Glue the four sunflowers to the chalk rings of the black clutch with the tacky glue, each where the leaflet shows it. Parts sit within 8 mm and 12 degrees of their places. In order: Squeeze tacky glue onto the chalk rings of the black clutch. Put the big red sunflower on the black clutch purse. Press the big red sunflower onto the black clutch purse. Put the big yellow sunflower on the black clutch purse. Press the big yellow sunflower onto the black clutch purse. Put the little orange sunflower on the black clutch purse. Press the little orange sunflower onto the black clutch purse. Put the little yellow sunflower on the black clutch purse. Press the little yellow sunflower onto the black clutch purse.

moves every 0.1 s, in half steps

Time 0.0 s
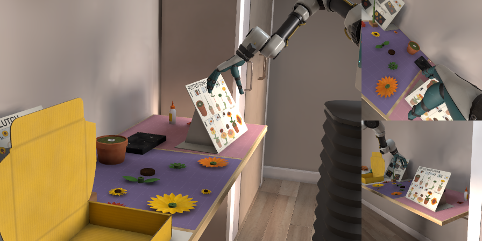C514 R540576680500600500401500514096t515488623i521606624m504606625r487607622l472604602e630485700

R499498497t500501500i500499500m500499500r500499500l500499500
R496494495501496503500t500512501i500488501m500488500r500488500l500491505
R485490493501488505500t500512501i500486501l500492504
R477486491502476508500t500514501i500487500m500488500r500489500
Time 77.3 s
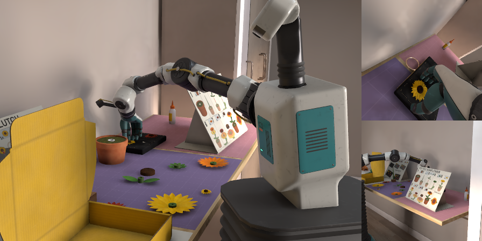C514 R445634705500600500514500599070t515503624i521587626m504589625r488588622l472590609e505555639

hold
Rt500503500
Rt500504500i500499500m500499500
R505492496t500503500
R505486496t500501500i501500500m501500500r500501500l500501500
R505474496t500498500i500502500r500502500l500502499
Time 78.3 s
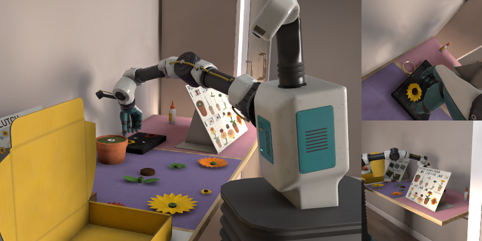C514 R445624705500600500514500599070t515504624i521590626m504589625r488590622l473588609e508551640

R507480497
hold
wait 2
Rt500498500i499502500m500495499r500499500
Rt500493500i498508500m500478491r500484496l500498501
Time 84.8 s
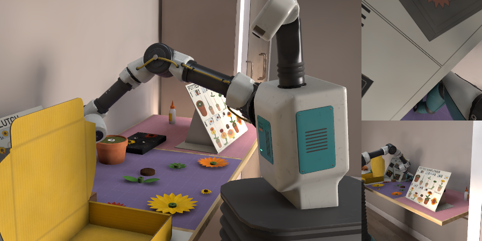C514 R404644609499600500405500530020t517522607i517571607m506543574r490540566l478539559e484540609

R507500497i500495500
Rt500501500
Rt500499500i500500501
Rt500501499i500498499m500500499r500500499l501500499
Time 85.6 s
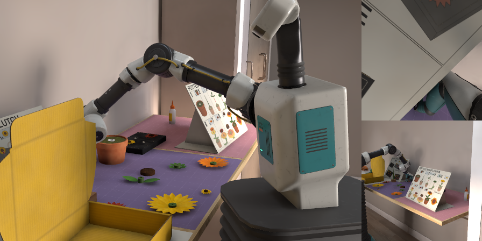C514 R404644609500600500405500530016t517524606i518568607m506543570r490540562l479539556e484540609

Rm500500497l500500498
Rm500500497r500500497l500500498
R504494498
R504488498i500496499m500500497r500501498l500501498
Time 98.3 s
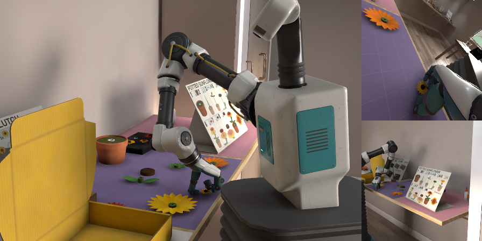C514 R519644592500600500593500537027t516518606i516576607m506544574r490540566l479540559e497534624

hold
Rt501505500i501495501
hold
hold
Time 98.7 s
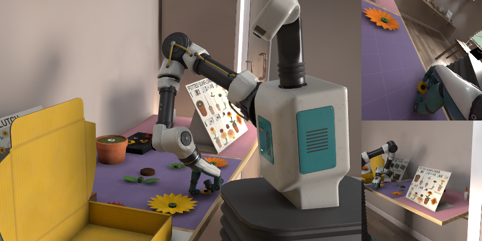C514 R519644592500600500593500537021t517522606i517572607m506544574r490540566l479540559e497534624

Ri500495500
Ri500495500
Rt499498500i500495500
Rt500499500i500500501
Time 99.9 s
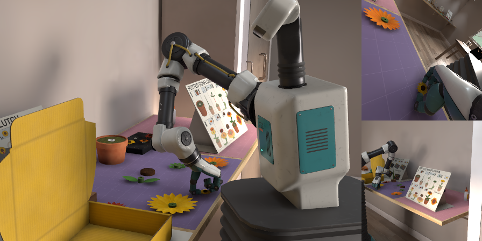C514 R519644592500600500593500537017t517524606i517568607m506544568r490541561l479541555e497534624

R501482498t500502499i500497499m500500499r499501499
R504472498r499501498l500500499
R501464498i500497499r500501499
R484460504500496504500t500501500
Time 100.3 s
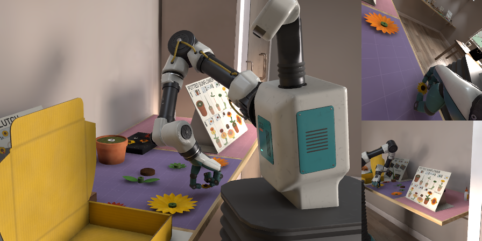C514 R519639592500600500593500538017t517525606i517568607m506544567r490542559l479541554e502533628

R463458510498490508500m500500501r500500501l500500501
R437466522498484511500
R417474532501480514500
R410476536501478517500t500502499i501496499
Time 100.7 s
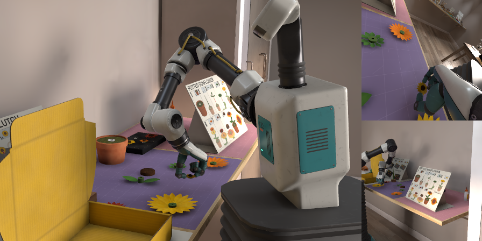C514 R504632597491600498587509548017t517525607i517568607m506544568r490542560l478541555e510531634

R409470538501478517500m500500499
R415464539502480515500r500500499l501500499
R418460541503480514500
R420454543504480512500t500503499i500496499m500500499r500500498
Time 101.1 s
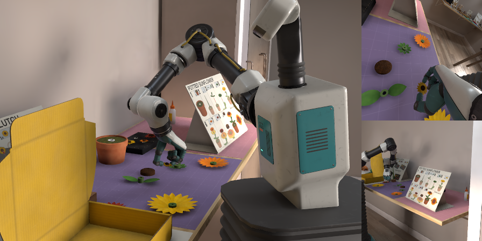C514 R485625606482598496578517561017t517525607i518568608m506544567r490541560l479541554e515528636

R423448545506480513500i500495499m500501498r500501498l500500499
R431442547507482511500
R437440549505484510500l500500499
R452448541505488508500
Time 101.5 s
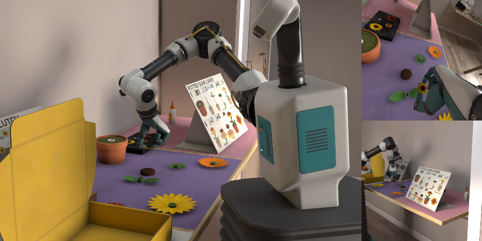C514 R471614616475597496568520571017t517525607i517568608m506545565r490542558l478541553e520526637

R466460529506492506500
R484476514t500502499i501496499
R495488504t500501499i501497499m500500501r500500501
R501496498m500499502r500499501l500500501
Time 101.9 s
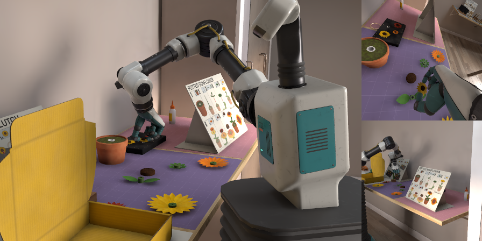C514 R467610619474596498566520573017t517525607i518568608m506545566r490542558l478541553e522525638

Rr500499502
Rl501500502
B499498500
B496493500
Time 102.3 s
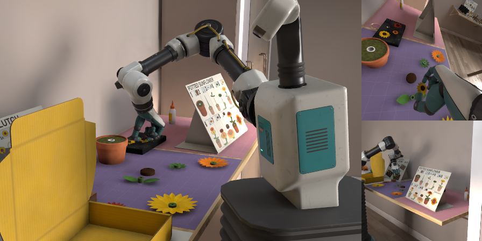C514 R467610619474596498566519573016t517525606i518568608m506544567r490541560l479541555e522525638

B492485500
B488478499
B484472499
B482467499
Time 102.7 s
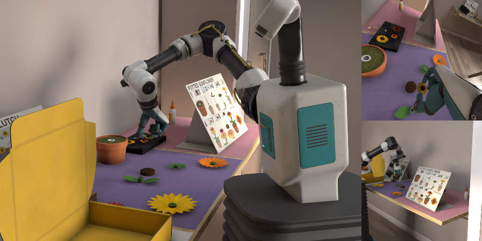C514 R471610631473596498566520572016t517525606i518568608m506544567r490541560l479541555e525526648

B481464498
B481465498
B481466499
B482469499
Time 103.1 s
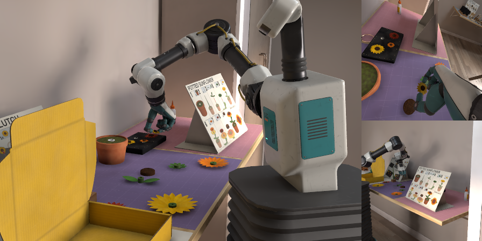C514 R477610648474596498566519572016t517525606i518568608m506544567r490541560l479541555e530525664

B485473499
B489480499
B493486499
hold
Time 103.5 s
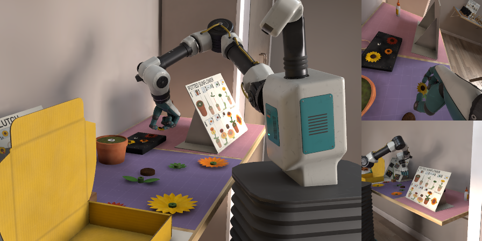C514 R480610657473596498567520572016t517525606i518568608m506544567r490541560l479541555e534524674

hold
hold
hold
hold
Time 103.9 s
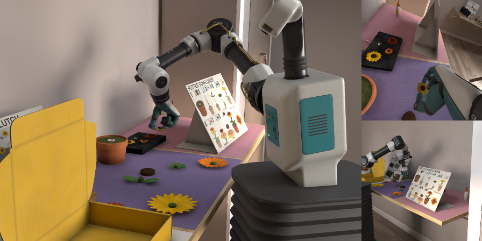C514 R479610656474596498567519572016t517525606i518568608m506544567r490541560l479541555e534524674

hold
hold
hold
R485504509498494499500
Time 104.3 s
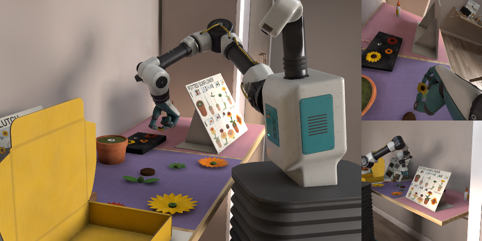C514 R479610657474596498566520572016t517525606i518568608m506544567r490541560l479541555e534525675

R467514524495488497500
R450526544491482495500
R441530558490478496500
R439532568493474496500
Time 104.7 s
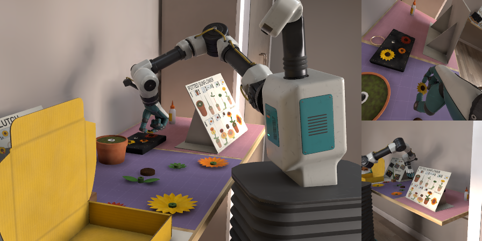C514 R468616666478597489557522579016t517525606i518568608m506544567r490541560l479541555e530528675

R442530575498474496500
R449526584500472496500i500496498m500500501
R456524588502472497500t500502500
R464522593505472496500m500500499r500500499l500500499
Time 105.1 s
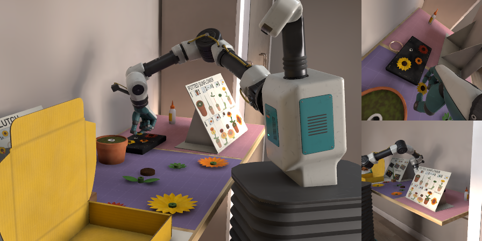C514 R457623684484598485541521589017t517524607i517568607m506544568r490541560l479541555e526533675

R472518595508472495500t500503499i501495498r500501498
R478514597510472495500m500501498l500500498
R484510598513472494500m500501498
R491504600514472492500r499500499
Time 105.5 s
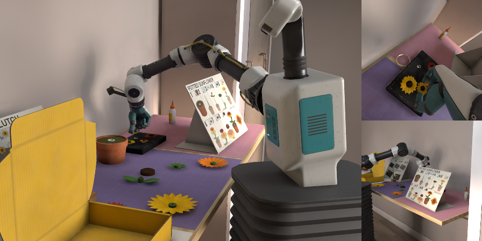C514 R452627705491599489522513597017t517524607i517567607m506545565r490542558l479541553e522539675

R496500598515474491500
R500498584515478491500
R503496568514482492500
R506492548510486495500
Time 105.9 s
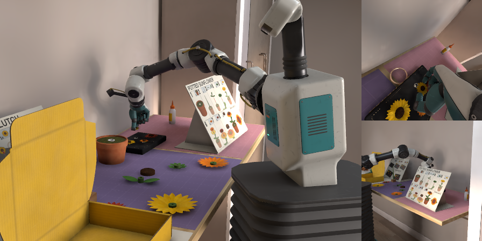C514 R452627722499600497508503600017t517524607i517567607m506545565r490542558l478541552e520543676

R506492532508492498500i500497499
R503494514505496499500t499501499i500498499m500500501r500500501l500500501
R503496502m500499502
Rr500500502l501500502
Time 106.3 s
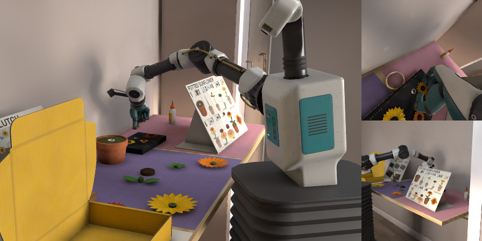C514 R452627725500600500505500600017t517524607i517568607m506544566r490542559l478541553e520544676

Rt500501499m500500502
hold
hold
R504494498
R505494499
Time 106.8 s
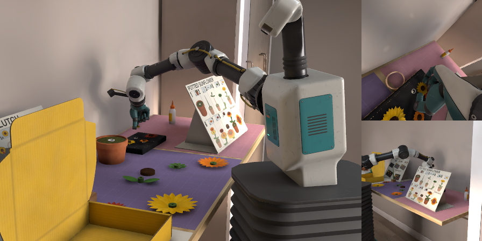C514 R452627725500600500505500600017t517524607i517568607m506544568r490542560l479541555e520544676

R507494497
hold
R504494498
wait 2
R501512498
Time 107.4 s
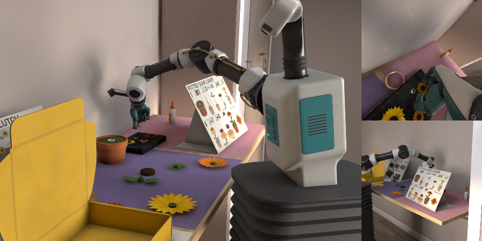C514 R452626725500600500505500600017t517524607i517568607m506544568r490542560l479541555e521544676

R501528498
R501540498
R501542498499500502500
R501534498
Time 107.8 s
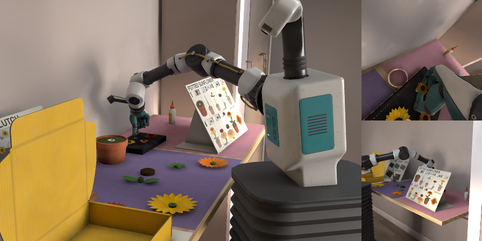C514 R452635725500600500505500600017t517524607i517568607m506544568r490542560l479541555e517548674

R503520499
R504508498500500500500
R504502498
R504498498
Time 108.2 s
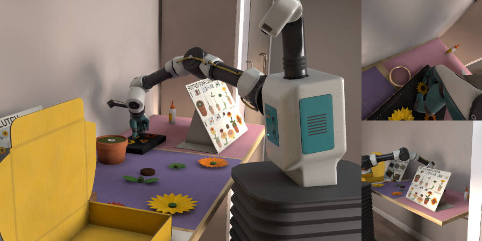C514 R451638725500600500505500600017t517524606i517568607m506544568r490542560l479541555e515550674

hold
Ri500499500
Rt500499500i500501500
Rt500496501i500503500
